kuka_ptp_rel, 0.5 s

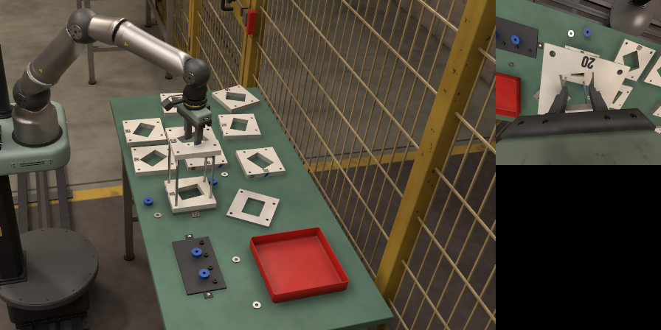R joints 41 32 -2 69 1 79 -63, 480 -401 231, 0 0 -100, -35 94 0, 40. Torso joints 485. Base. Camera 103 -1815 1281, 29 74 -61, 95 -30 10

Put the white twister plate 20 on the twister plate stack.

PTP_REL {A1 0.16, A2 0.64, A3 0.25, A4 3.43, A5 -0.10, A6 -4.05, A7 -1.20}
GRIP(50.9)
